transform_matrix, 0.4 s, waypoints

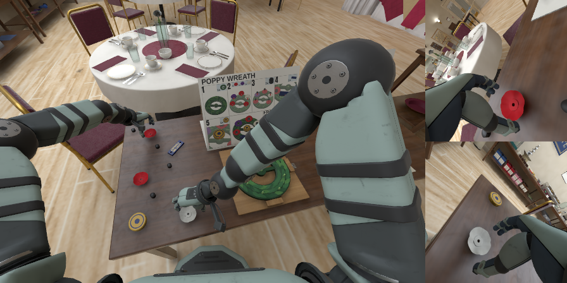R 297 60 48, 0 0 -100, 15 99 0, 67, tips 13 0 104, 20 79 105, 5 79 105, -8 34 56. L 658 270 43, 0 0 -100, -96 29 0, 66, tips 13 1 104, 20 -79 105, 5 -78 105, -8 -34 56. Base. Camera 130 -1 604, 62 -3 -79, -5 -100 0
right matrix: -0.989 0.146 0.001 0.297 0.146 0.989 -0.001 0.060 -0.002 -0.001 -1.000 0.048; gripper: 0.067; thumb: 0.013 0.000 0.104; index: 0.020 0.079 0.105; middle: 0.005 0.079 0.105; ring: -0.008 0.034 0.056
left matrix: -0.295 -0.956 0.004 0.658 -0.956 0.295 0.004 0.270 -0.005 -0.002 -1.000 0.043; gripper: 0.066; thumb: 0.013 0.001 0.104; index: 0.020 -0.079 0.105; middle: 0.005 -0.078 0.105; ring: -0.008 -0.034 0.056
base: 0.000 0.000 0.000

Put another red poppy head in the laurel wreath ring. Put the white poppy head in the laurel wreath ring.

right matrix: -0.990 0.144 0.002 0.289 0.144 0.990 0.007 0.077 -0.001 0.007 -1.000 0.041; ring: -0.008 0.034 0.055
left matrix: -0.295 -0.956 0.003 0.658 -0.956 0.295 0.006 0.269 -0.007 -0.001 -1.000 0.044; middle: 0.005 -0.079 0.105; ring: -0.008 -0.034 0.055
